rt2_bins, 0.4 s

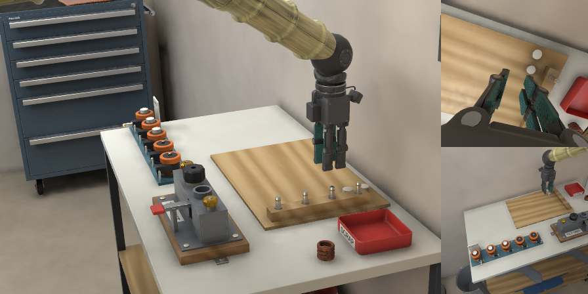R 949 -293 82, -1 0 -100, -4 -100 0, 32. Camera 311 -1546 686, 28 88 -38, 95 -32 -6

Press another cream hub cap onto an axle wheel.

0 144 104 118 128 128 128 182
